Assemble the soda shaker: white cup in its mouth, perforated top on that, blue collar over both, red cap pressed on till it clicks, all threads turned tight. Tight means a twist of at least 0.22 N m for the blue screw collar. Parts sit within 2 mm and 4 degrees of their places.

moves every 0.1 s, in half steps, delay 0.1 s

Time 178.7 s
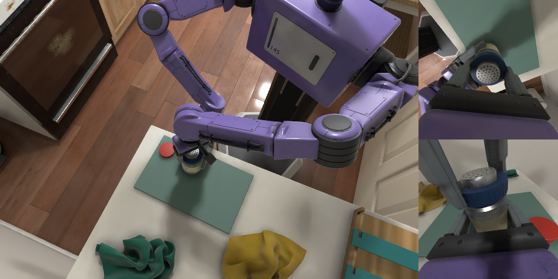C566 R491725330466518408406500535074e464660423 L493712335500600500410500456073e568629310

L500500500500632500500
L500500500500638500500
L500500500500640500500
L500500500498640499500
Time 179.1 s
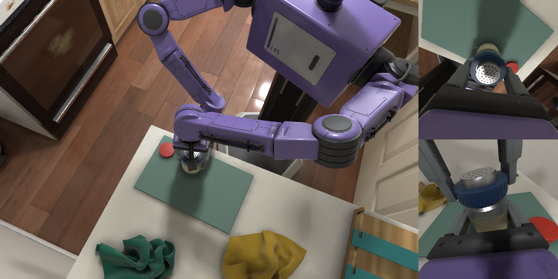C566 R491725330466518408406500535074e464660423 L493712335500600500403500522073e568629310

L500500500498640499500
L500500500498640499500
L500500500498640499500
L500500500498640499500
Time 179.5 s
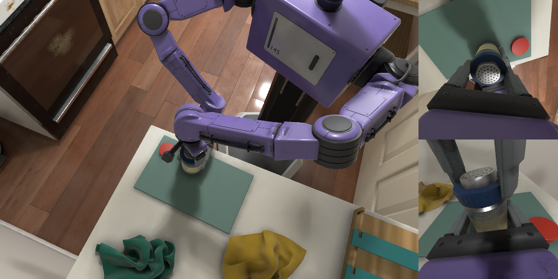C566 R491725330466518408406500535074e464660423 L493712335500600501449499586073e568629310

L500500500498640499500
L500500500498640499500
L500500500498640499500e496492507
L500500500496642499500
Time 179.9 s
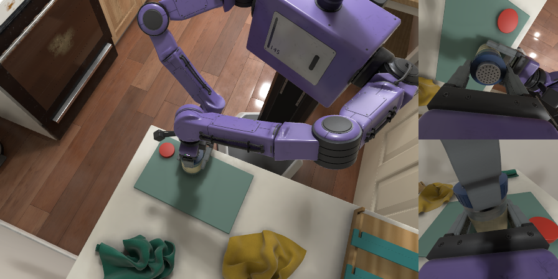C566 R491725330466518408406500535074e464660423 L493712335500600501527499596073e568629310

L500500500496642499500
L500500500498642499500
L501500498498640499500
L501500498498640499500
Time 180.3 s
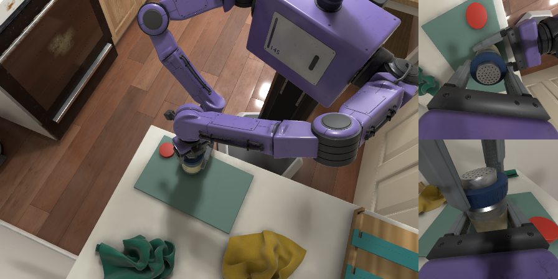C566 R491725330466518408406500535074e464660423 L493712335500600500589499545073e568628311

L500500500498640499500
L500500500500640500500
L500500500500640500500
L500500500500640500500
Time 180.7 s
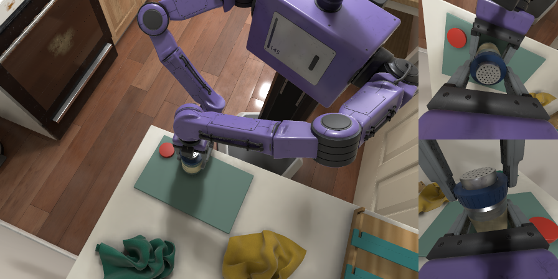C566 R491725330466518408406500534074e464660423 L493712335501600500594499467073e568629311

L500500500500640500500
L500500500500616500500
L500500500500574500500
hold
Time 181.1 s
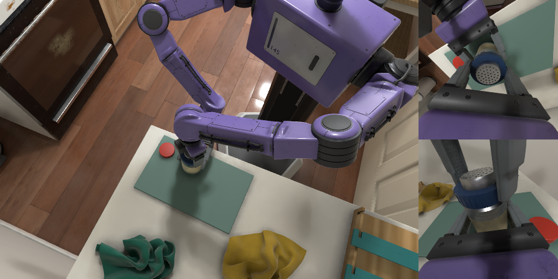C566 R491725330466518408406500534074e464660423 L493712335500600500543500410073e568629311

hold
hold
hold
L500500500500500500512
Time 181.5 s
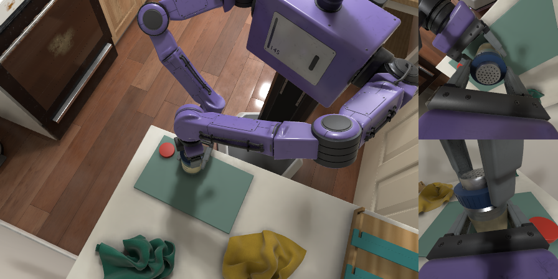C566 R491725330466518408406500535074e464660423 L493712335500600500529500404073e568629311

hold
hold
hold
L500500500500492500500
L500498500500454500500
